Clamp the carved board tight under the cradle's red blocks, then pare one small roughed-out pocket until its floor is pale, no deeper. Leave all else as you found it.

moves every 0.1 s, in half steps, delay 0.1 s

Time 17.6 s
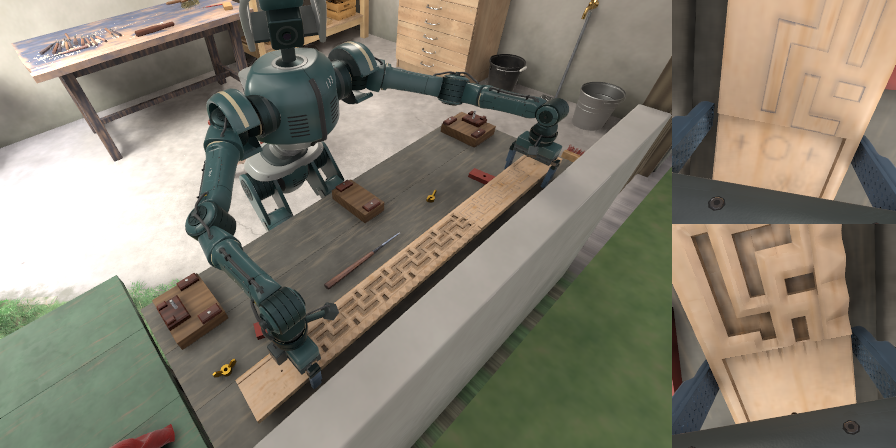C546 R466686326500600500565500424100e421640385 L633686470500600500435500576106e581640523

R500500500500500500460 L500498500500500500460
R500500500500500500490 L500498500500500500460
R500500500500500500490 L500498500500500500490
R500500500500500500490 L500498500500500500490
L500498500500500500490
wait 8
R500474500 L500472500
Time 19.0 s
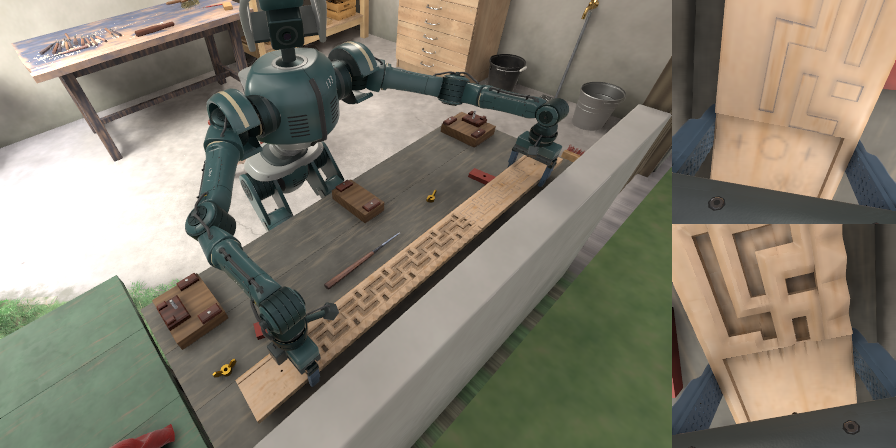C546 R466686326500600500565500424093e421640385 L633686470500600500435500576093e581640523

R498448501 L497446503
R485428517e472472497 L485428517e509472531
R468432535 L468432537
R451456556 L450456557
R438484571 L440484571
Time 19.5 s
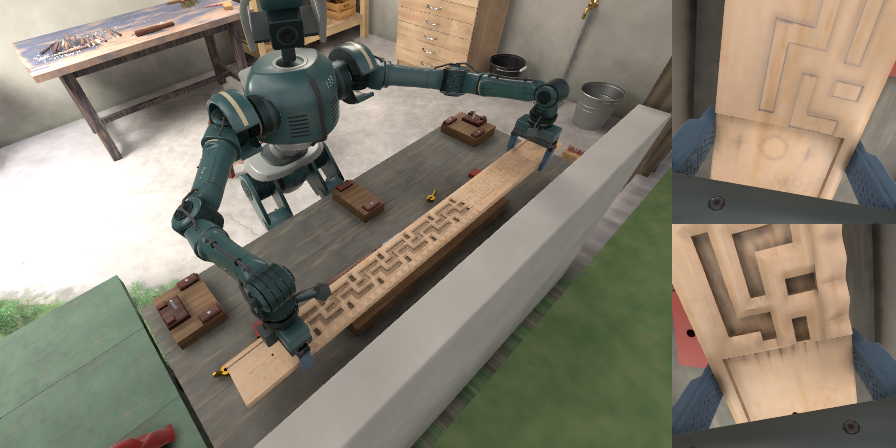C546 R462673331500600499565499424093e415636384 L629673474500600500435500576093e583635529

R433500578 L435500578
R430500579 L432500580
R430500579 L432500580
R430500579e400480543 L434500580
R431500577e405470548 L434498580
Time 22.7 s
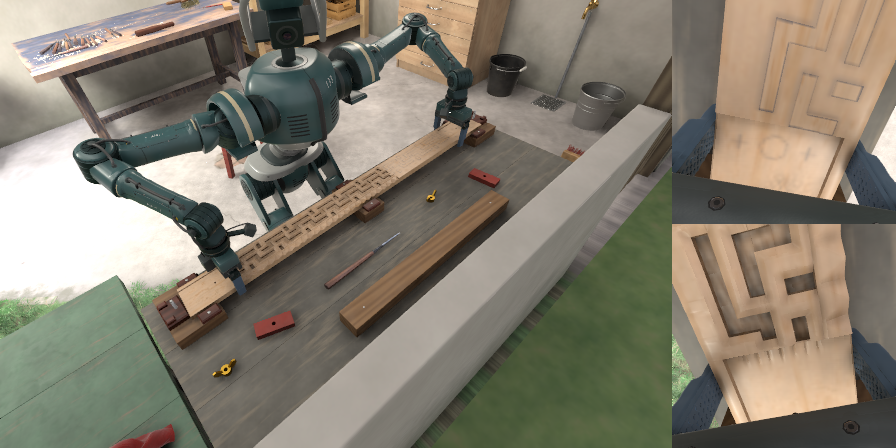C546 R420687382500600500565500424093e356617417 L586687525500600500435500576093e558617593

R499508498 L504504501
R499510498
hold
hold
R500498500 L500498500
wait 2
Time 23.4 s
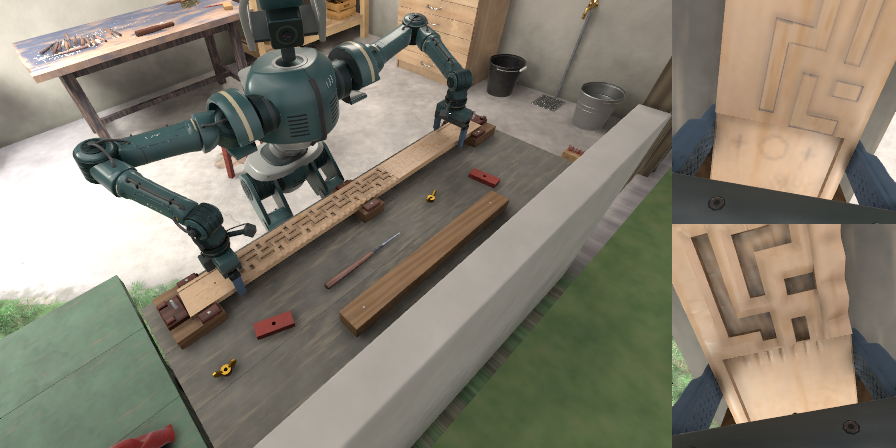C546 R420687382500600500565500424093e356617417 L586687525500600500435500576093e558617593

hold
R500500500500500500517 L500500498500500500517
hold
L500500500
hold
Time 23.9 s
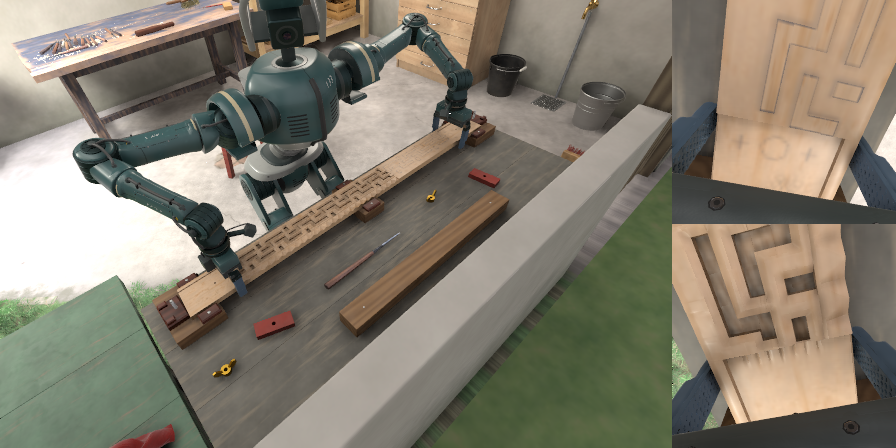C546 R420687382500600500565500424106e356617417 L586687524500600500435500576109e558617593

hold
hold
R500498498 L500492500
R499492498 L502470500
R496482499 L502442500
R496466499 L503416495
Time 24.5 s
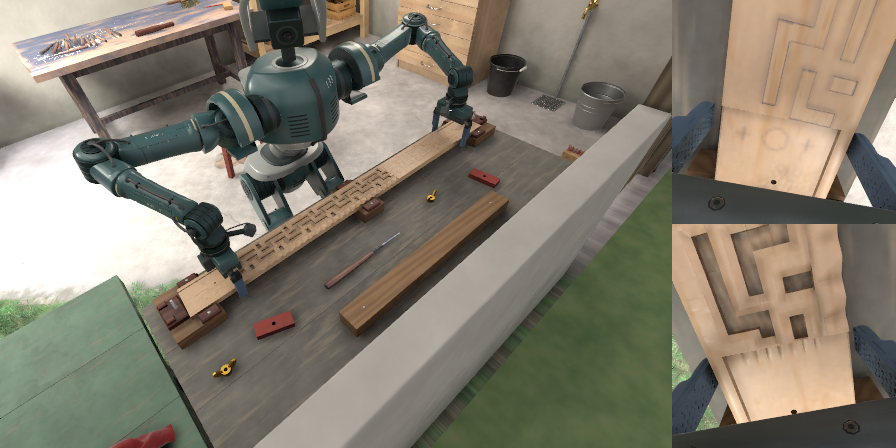C546 R420686381500600500565500424110e356617417 L586683524500600500435500576110e558617593

R500456500 L505414487500504500497
R500452498 L510438478500518502500
R502452499 L512468470500530502495
R507452496 L513486466500536500500
R513456489500502500495 L513494464500538500496
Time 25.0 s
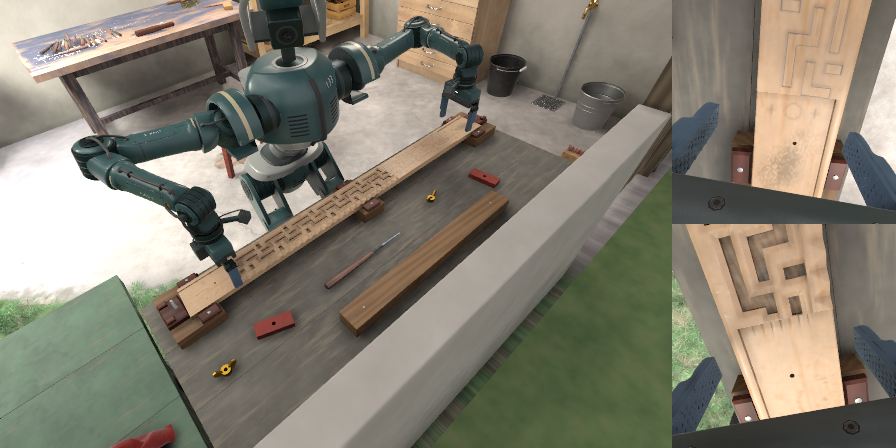C546 R420674381500600500565500424110e355616419 L588667519500600499447500585103e561619590

R521466481500506500500 L514498462500538500500
R529478474500508500495 L515502458500538500496
R537488470500510500500 L517504459500538500500
R539496469500512500496 L517504459500538500496
R538502471500512500500 L517502459500538500500
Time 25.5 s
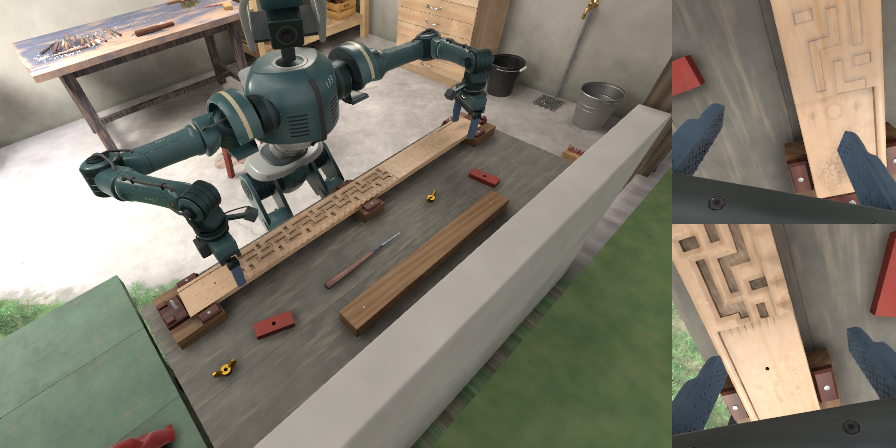C546 R427667375500600500560500420096e360622411 L592667509499600500479500598091e570627580

R537504470500510502495 L515502458500538500496
R539504469500510502500 L515502458500536500500
R539502469500510500495 L515504458498536500496
R538502471500510500500 L515504458498538500500
R538502471500510500496 L517502459500538500497e517508457
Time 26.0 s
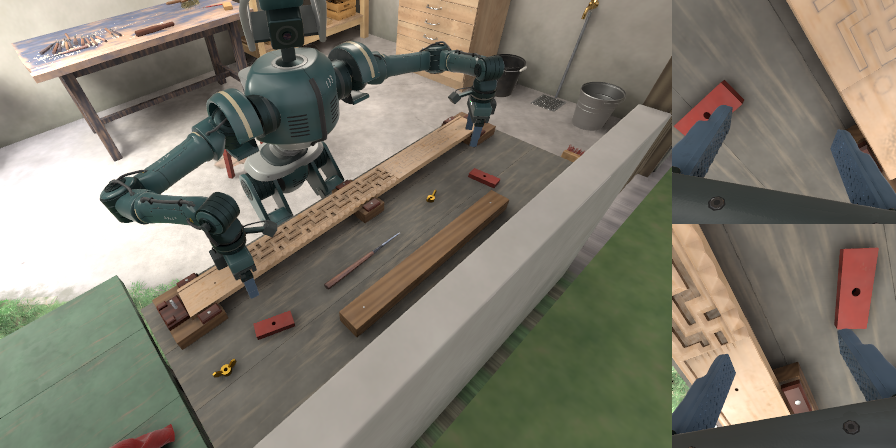C546 R437668367500600500552500414086e371632400 L596668498499600500513500599083e576634568

R537504468500510500500 L517502459500538500500e515508456
R537504468498510500495 L517502459500538498496
R538504471498510500500 L515504458500538500500
R538504471500510500495 L515504458500538500496
R537502468500510502500e543502478 L515502458498538500500e507496463
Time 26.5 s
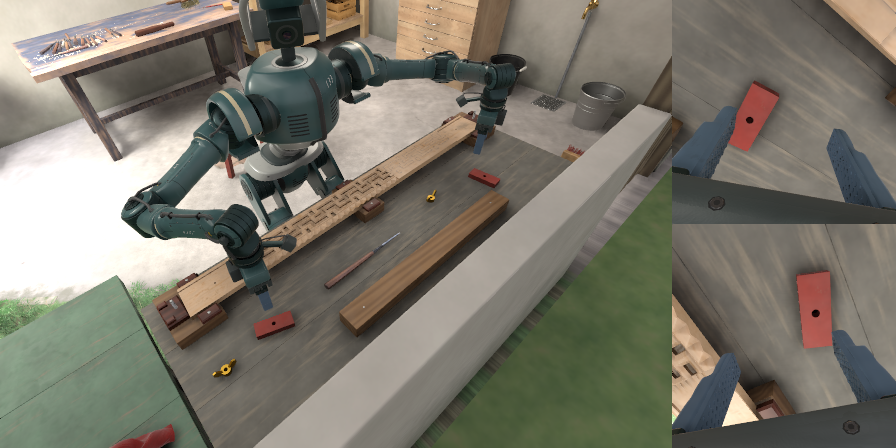C546 R446669360500600500544500410077e383638393 L600669488499600501544500590076e580637556

R534502472500510502500e537494483 L514502462498534500500e508490467
R528500478498508500500e528494487 L512500470500528500500e505494472
R520502487 L507502479500518500500
R508502492 L502500490500508500500
R500500498500500500497 L500500498500502500497
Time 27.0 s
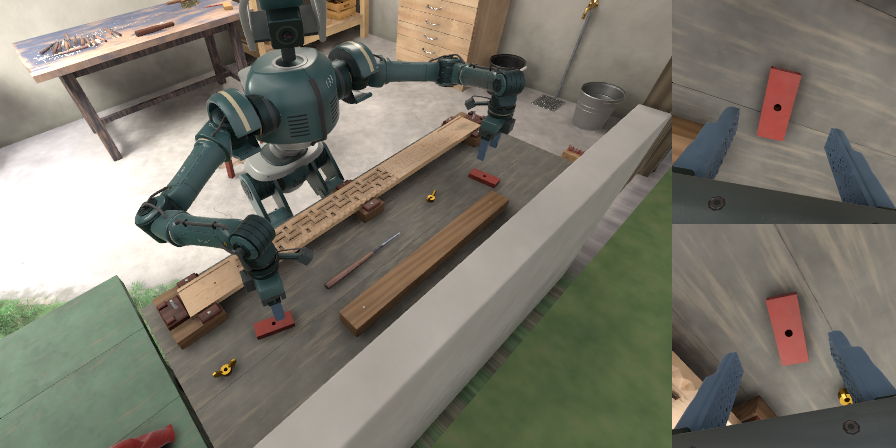C546 R454670353500600500537500407072e393638389 L603669479499600501567500574072e582636548

L500500500500500500497
hold
R500500500
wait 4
L502500500
L502502500
hold
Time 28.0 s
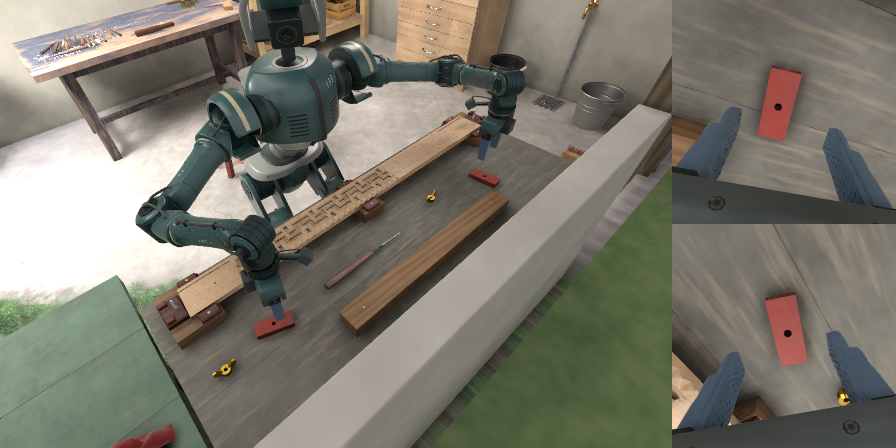C546 R454669353500600500537500407069e393638389 L603669479499600501567500574069e582636547

hold
hold
R498544500500502500487 L497544497498500500487
R498584500500504500486 L493584496499500498486
R498588500 L495588497
R500566500 L499566498
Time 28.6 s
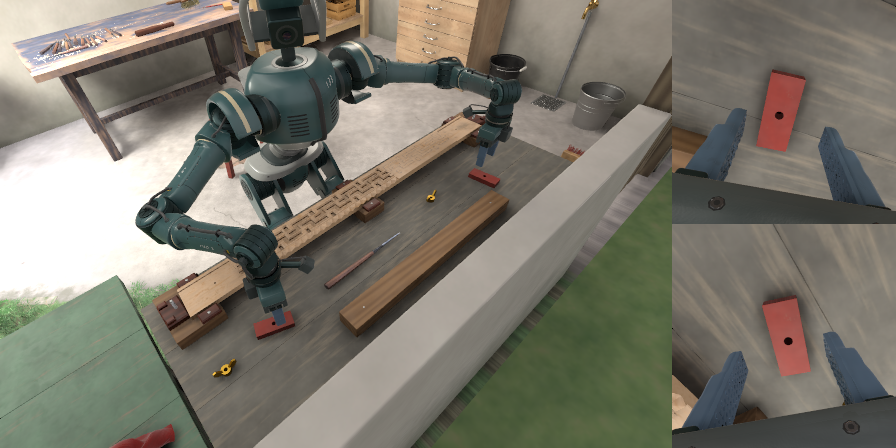C546 R453678353500600500536500407060e392641390 L603678479500600500567500574057e581639549

R500552500 L498552500
R500546500 L498546500
R500528500 L500530500
hold
hold
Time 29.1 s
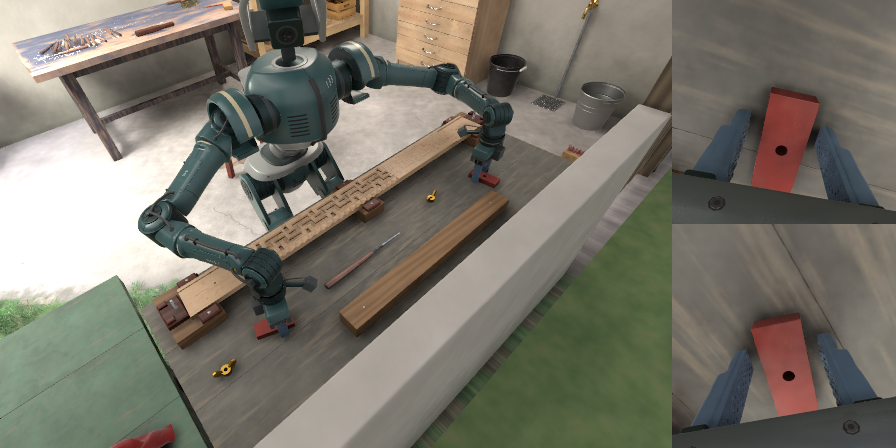C546 R453692353500600500536500407055e390644391 L602692478500600500567500574055e580644550

R500500500498500500460 L500498500500500500460
R500500500498502500460 L500498500500500500460
R500500500500502500460 L500500500500500500460
R500500500500500500460 L500500500500500500460
L500500500500500500464
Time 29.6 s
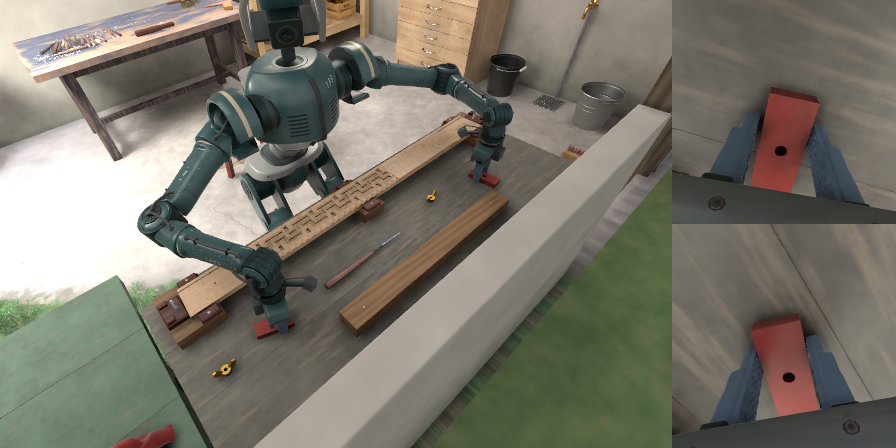C546 R453692353500600499535499406037e390644392 L602692478501600500567500574041e580644550

hold
hold
hold
R500478500 L500474500
R500452500 L500446500
R500426498 L500418500
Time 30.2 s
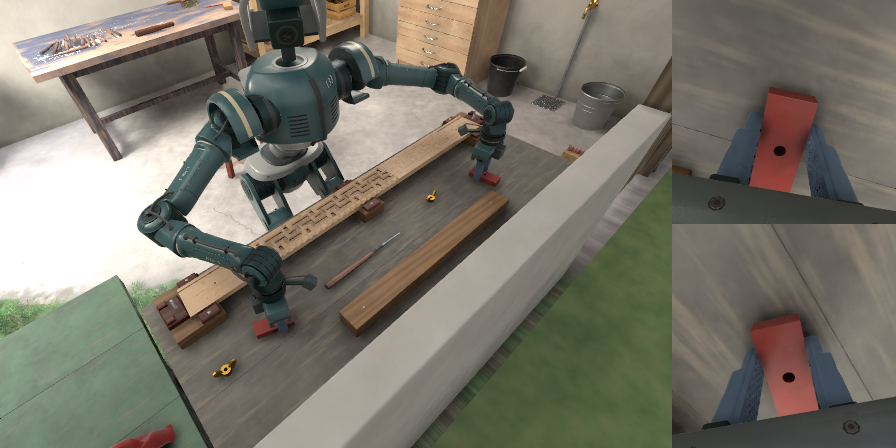C546 R453689353500600499535499406035e390644391 L602688478501600500567500574035e580643550

R498414500 L499406504
R491410502e504470493 L502406517500492500500e505466505
R478416505502498500500e492470498 L503418538500478500500e500468523
R450442508502492500500e464472511 L505450567500458500500e492474556
R425470512500484500500 L508482591500440500500
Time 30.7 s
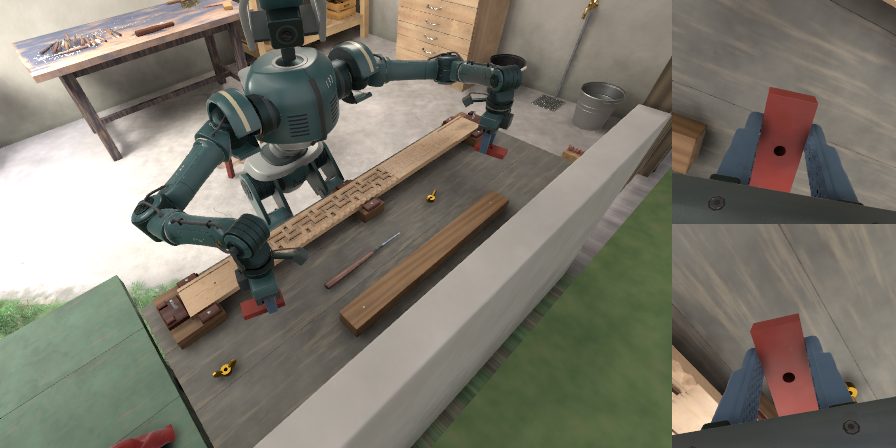C546 R451669353500600500536500407035e391638390 L603668482501600500562500579035e581636551

R411492517500482500500 L509500601500432502500
R409502518500484500500 L509506603500432502500
R409508518502484500500 L509508603502432500500
R409508518502484500500 L507508603502432500500
R409508516500484498500 L507508601500434500500
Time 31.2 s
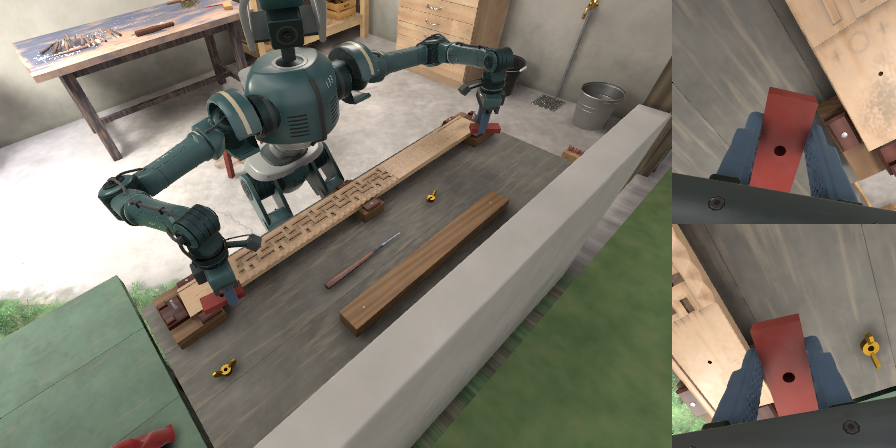C546 R429666357500600499549499413035e371630400 L605666508500600500508500600035e573630574

R409508516500484498500 L509508601500434500500
R409506516500484500500 L509506601500434500500
R413506517502484500500 L510506599500436500500
R428506515500488500500 L506506582500448500500
R448504509500492500500 L506504559502462500500
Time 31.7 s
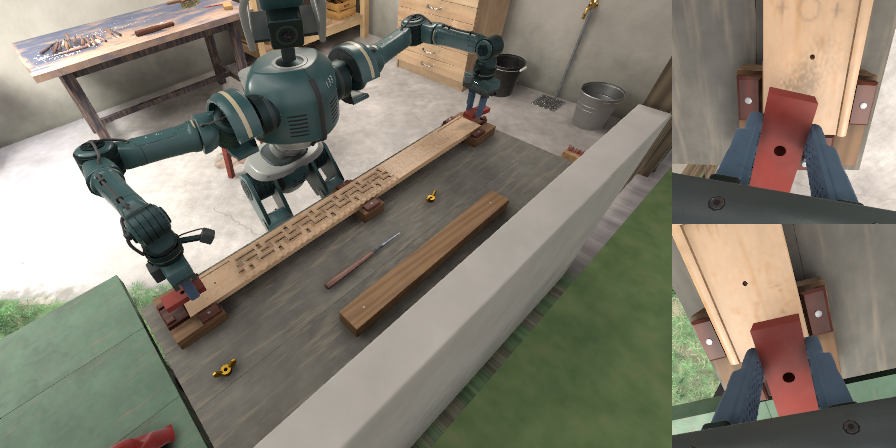C546 R403668362500600500563500422035e356618417 L607668537501600499445501584035e558618593

R472502505 L502502532502480500500
R489500501502498500500 L501500511
hold
hold
hold
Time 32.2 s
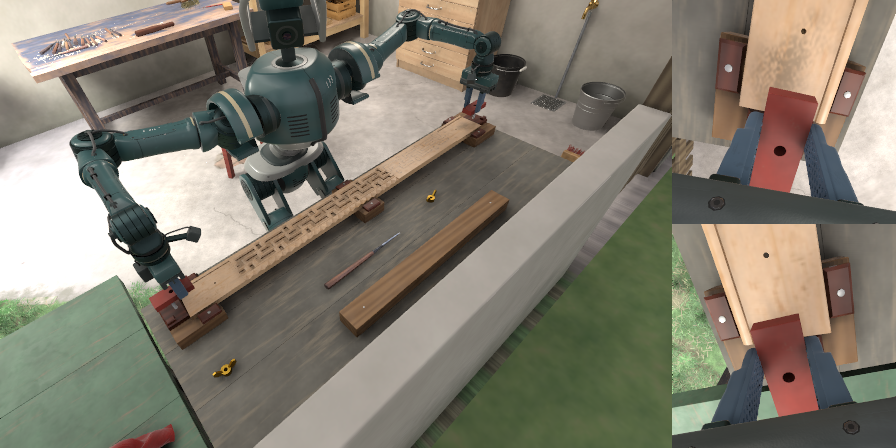C546 R398668363500600500565500424035e353614422 L607669543500600500435500576035e554615596

R494504492498500500500 L509504506500500500500
R487506486498498501500 L515506512
R488508489 L514508512
R495510495500500500500 L507510506
R499508498
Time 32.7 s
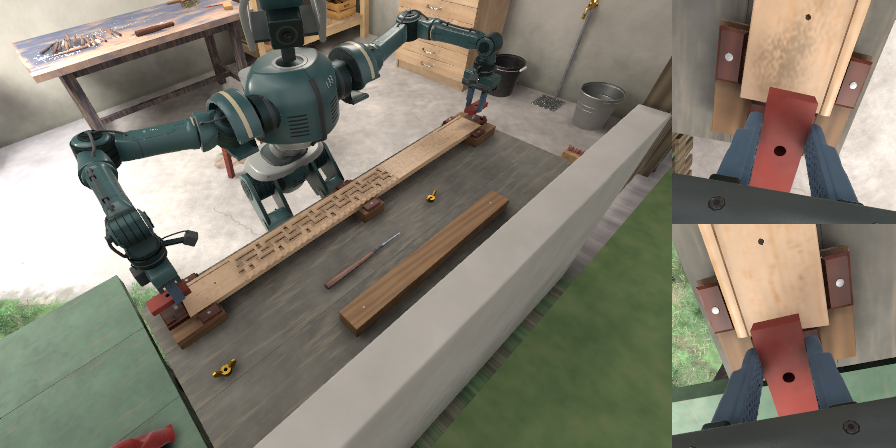C546 R396670361500600499565500424035e353614422 L610670545500600500435500576035e554615596

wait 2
L500500500
R500502500 L500502500
R500506500 L500506500
R500508500 L500508500
R500510500 L500510500
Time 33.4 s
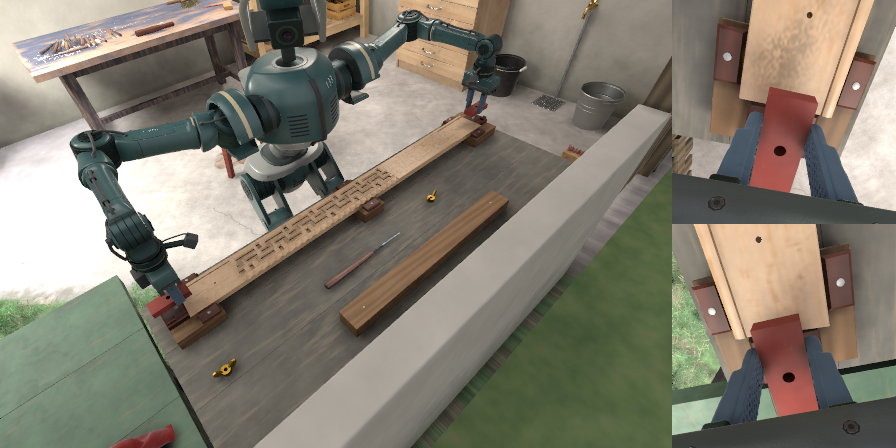C546 R396671361500600499565500424035e353614422 L610671545500600500435500576035e554615596

R500512500 L500512500
R500516500 L500512500
R500512500 L500510500
R502510500 L500510500
R500510500 L500510498
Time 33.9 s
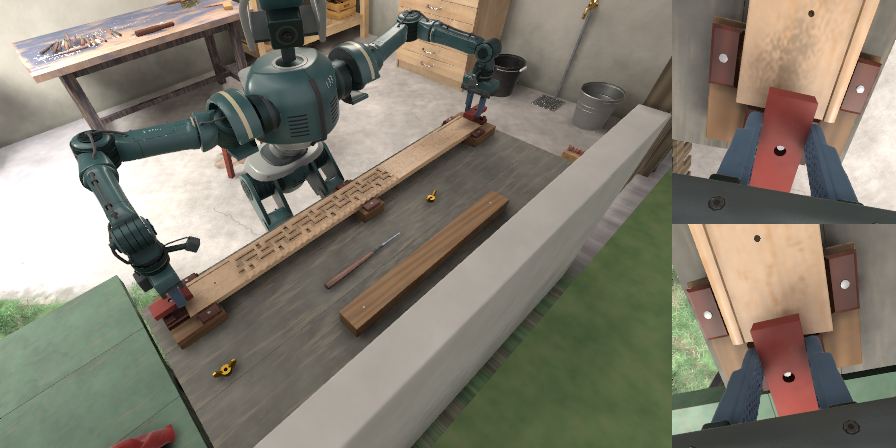C546 R396674361500600499565500424035e353614422 L610674545500600500435500576035e554615596

R500510498 L500510500
R500510498 L500512500
R502512499 L500512500
R502512499 L500512498
R500510498 L500510500
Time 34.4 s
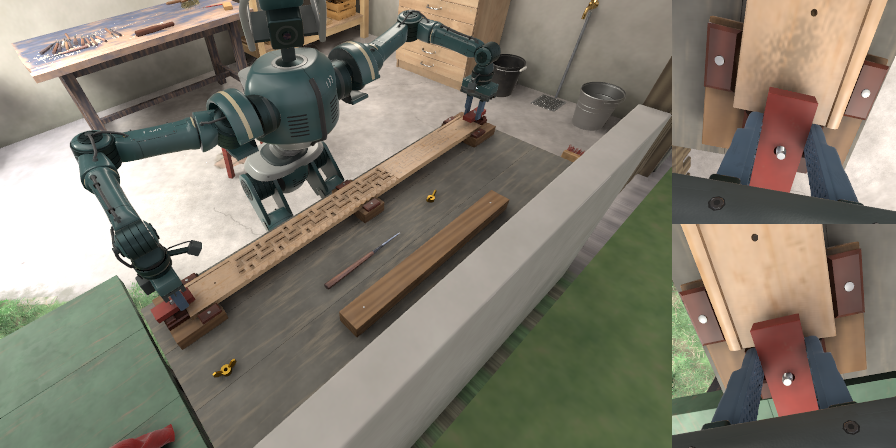C546 R396677361500600500565500424035e353615422 L610677545500600500435500576035e554615595

R500512498498498500500 L500512498
R502516499 L500514498
R500500498502500500500 L500496500
R500498498
hold
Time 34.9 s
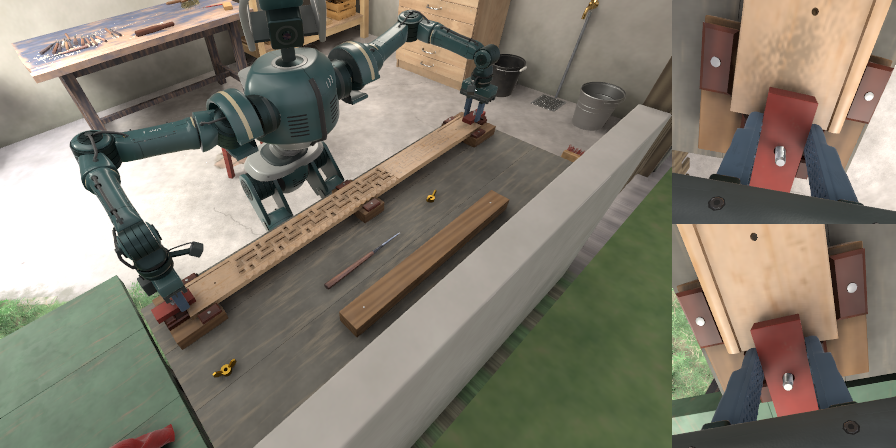C546 R396678361499600500565500424035e353614422 L610679545500600500435500576035e555615595

L500498500
R500498498498500500500
hold
R500502498 L500504500
R500506498 L500506500
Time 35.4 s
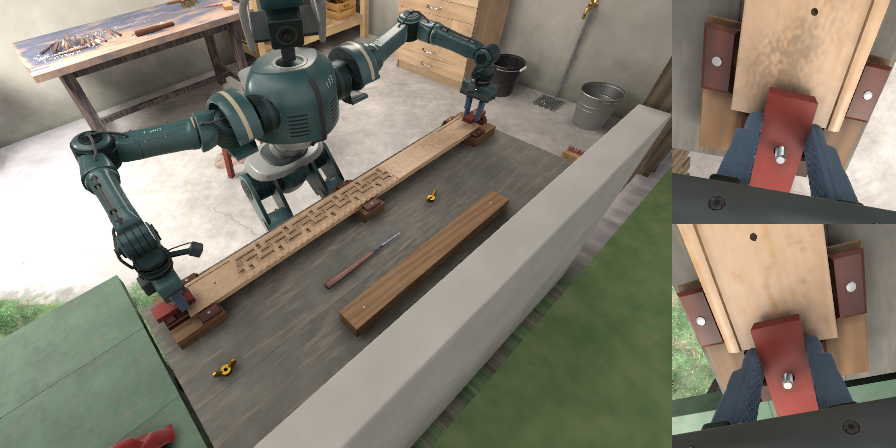C546 R396678361499600499565500424035e353614421 L610678545500600500435500576035e554615595

R500510498 L500508500
R500512498 L500506498
L500506498
hold
R500500498 L500500500
hold
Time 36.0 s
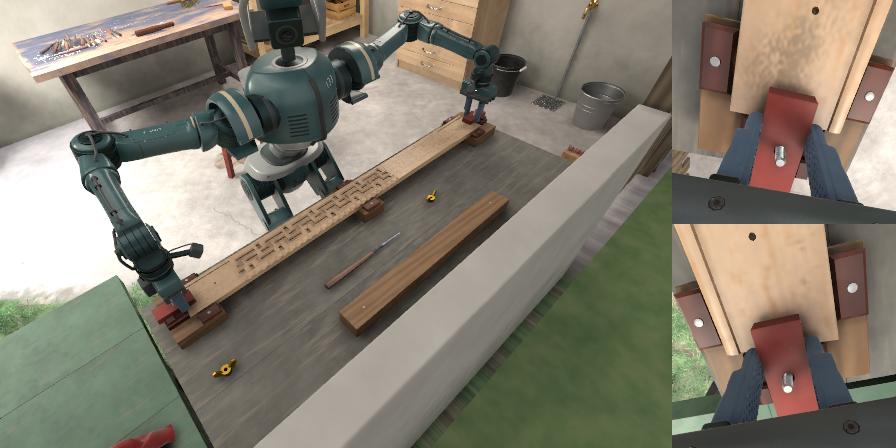C546 R396679361500600499565500424035e353614421 L610679545500600500435500576035e555615595

hold
hold
hold
R500500498500500500518 L500500498500500500518
hold
hold
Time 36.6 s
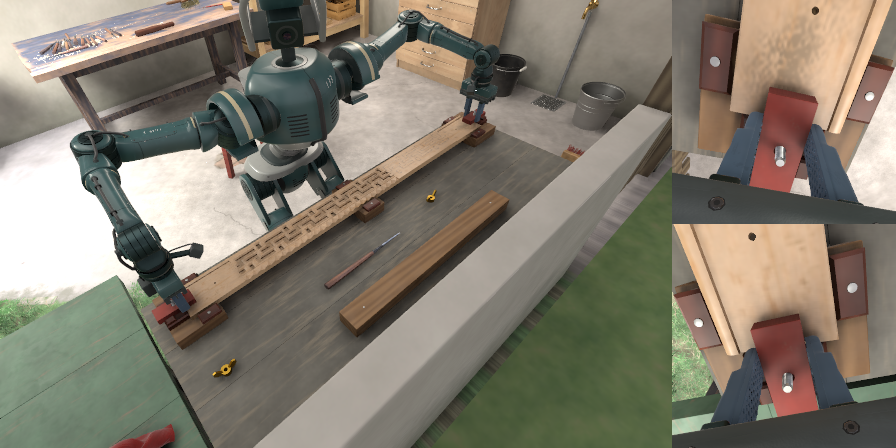C546 R396679361500600499565500424036e353615421 L610679545500600500435500576035e555615595

hold
hold
hold
R500494502 L500488500
R500482502 L500464500
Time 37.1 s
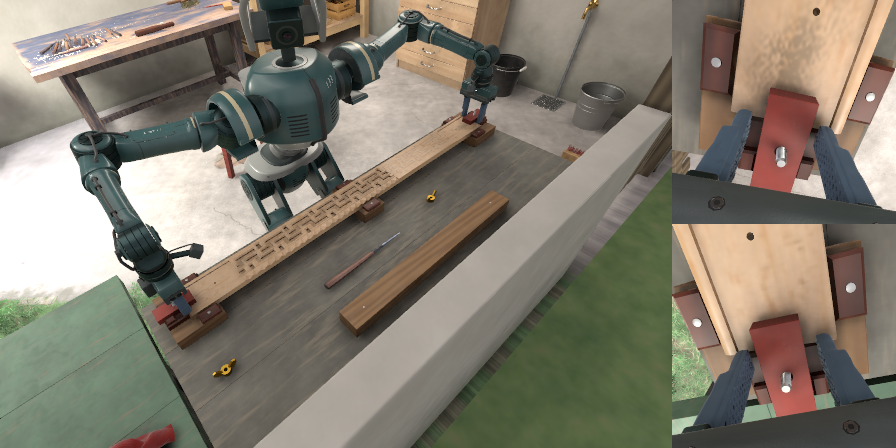C546 R396679361500600499565500424053e353615421 L610679545500600500435500576053e555615595

R500466500 L494442490
R500454498 L483436469500496500500
R506452491 L470450441500494500500
R517458482500502500500 L456476421502492500500
R528472472500504500500 L449496409502492500500
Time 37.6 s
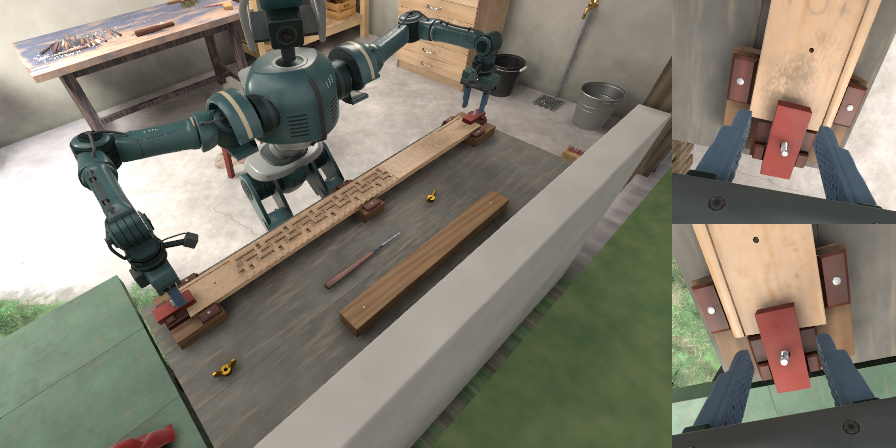C546 R396670361499600499565500424053e353614421 L607667539501600499433501574053e556616594

R534488463500504500500 L450504407500492500500
R535500459500504500500 L450504405500492500500
R537504460500506500500 L448504406500490500500
R537504460500506500500 L448504406500490500500
R538502458500506500500 L448504406500490500500
